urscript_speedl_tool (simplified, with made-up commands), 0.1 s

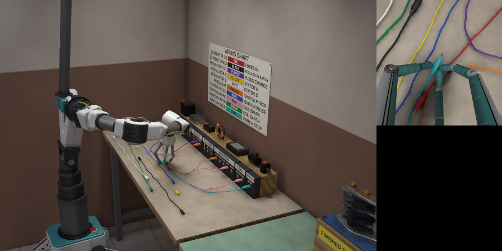R -126 985 2127, -14 93 33, 92 0 40, 10, tips 0 -23 199, 6 3 201, -4 3 199. Base. Camera 997, 0 34 94, 100 0 0

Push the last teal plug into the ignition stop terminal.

speedl(in_tool([0.000, 0.000, 0.000, 0.00, 0.00, 0.00]), a=5)
rq_move(255)
set_thumb([0.000, 0.000, 0.000])
set_index([-0.010, -0.003, 0.003])
set_middle([0.013, -0.012, 0.001])
set_base([0.000, 0.000, 0.00])
